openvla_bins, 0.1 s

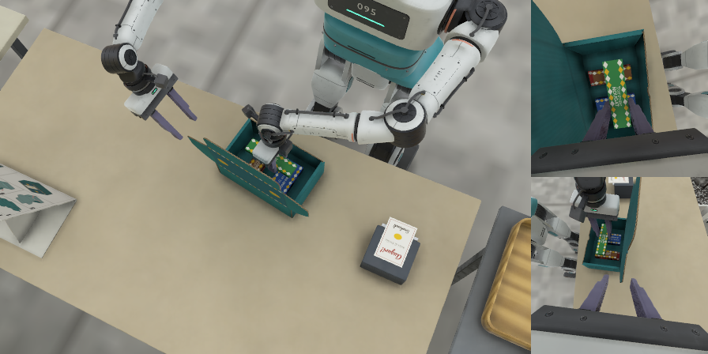R -207 -131 1393, 44 50 75, -56 80 -20, 50. L 33 -44 1510, 7 34 94, 57 -78 24, 39. Base. Camera 2275, -7 -35 -94

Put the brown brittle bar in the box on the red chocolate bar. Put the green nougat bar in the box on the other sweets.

128 128 128 128 128 128 100 129 132 138 128 128 128 65 128 128 128
